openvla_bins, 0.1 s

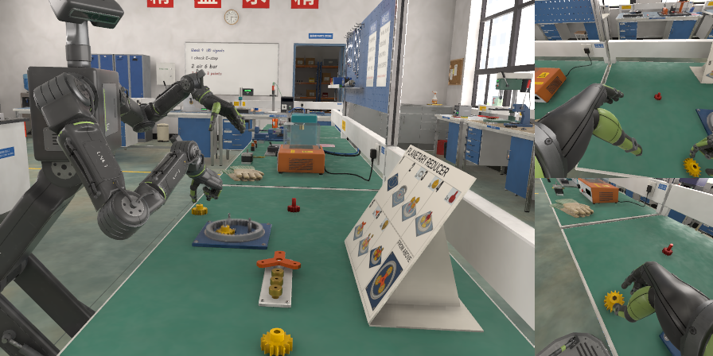R -204 63 1404, -29 78 55, 81 -10 57, 20, tips 15 22 124, 15 71 126, 7 43 74, -10 40 66, -21 39 60. L -143 -179 1596, 17 93 -34, -95 5 -32, 96, tips 15 12 123, 21 -106 124, 4 -106 125, -13 -107 122, -28 -104 102. Base. Camera 399, 2 -98 -20

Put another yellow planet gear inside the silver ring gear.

126 133 131 128 128 128 53 128 128 128 128 128 128 128 128 128 128 128 128 128 128 128 128 128 128 128 128 128 255 128 128 128 128 128 128 128 128 128 128 128 128 128 128 128 128 128 128
